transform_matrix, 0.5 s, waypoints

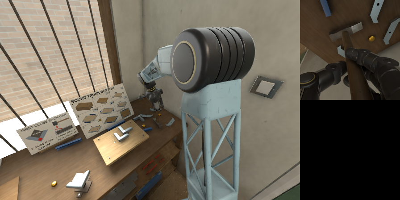R 683 -20 186, 11 -33 -94, 98 -13 16, 12, tips 0 -15 174, 30 -1 174, 0 20 179, -30 -2 174. Base. Head -12 33. Camera 28 185 702, 82 -18 -55, -21 -98 0
matrix: 0.171 0.979 0.108 0.683 0.935 -0.126 -0.332 -0.020 -0.312 0.157 -0.937 0.186; gripper: 0.012; thumb: 0.000 -0.015 0.174; index: 0.030 -0.001 0.174; middle: 0.000 0.020 0.179; ring: -0.030 -0.002 0.174
base: 0.000 0.000 0.000
head: -0.212 0.584

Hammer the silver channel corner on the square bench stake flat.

matrix: 0.171 0.979 0.109 0.683 0.935 -0.126 -0.333 -0.020 -0.312 0.159 -0.937 0.239; gripper: 0.000; thumb: 0.000 0.005 0.165; index: 0.030 -0.006 0.172; middle: 0.000 -0.003 0.170; ring: -0.030 -0.007 0.172
